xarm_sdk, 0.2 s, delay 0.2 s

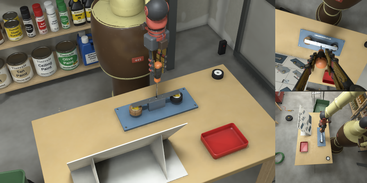R 474 9 246, 1 0 -100, -38 93 -1, 30. Base. Camera 1492 -328 1166, -70 17 -70, 28 96 -4
arm.set_servo_cartesian([473.6, 9.2, 246.2, -179.7, 0.5, -157.7])
arm.set_gripper_position(195)
base.move(0.0, 0.0, 0.0)

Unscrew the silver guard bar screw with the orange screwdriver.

arm.set_servo_cartesian([472.2, 5.1, 246.6, -180.4, 0.6, -211.3])
arm.set_gripper_position(134)
base.move(0.1, 0.1, 0.0)
